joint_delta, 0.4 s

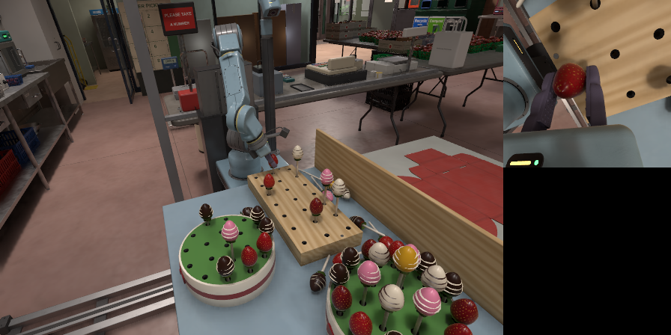R joints 56 5 42 131 19 58 51, 394 2 96, 13 46 -88, 97 -25 1, 33. Torso joints 350. Base. Camera 1153 -314 556, -83 26 -50, 34 94 -7

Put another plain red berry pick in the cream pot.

R507464491470477575489499 B500500500
